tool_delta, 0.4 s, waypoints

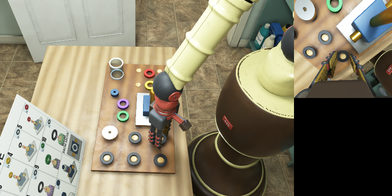R 77 825 452, 1 100 0, 64 -1 77, 44. Camera 864, 3 80 60, 100 -4 0

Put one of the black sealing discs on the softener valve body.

R507509382500500500491
